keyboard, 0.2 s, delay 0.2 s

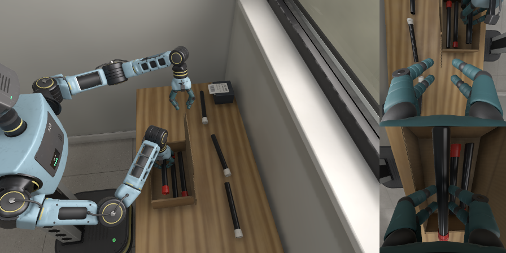R -120 997 550, 3 100 3, 99 -3 11, 18, tips 19 -17 130, 19 17 130, -19 17 130, -19 -17 130. L -34 843 757, 5 93 -37, -99 0 -13, 33, tips 19 24 131, 19 -24 131, -19 -24 131, -19 25 131. Base. Camera 1879, 0 80 60, 100 0 0

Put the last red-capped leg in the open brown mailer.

R> f29 w1 x15 L> x1
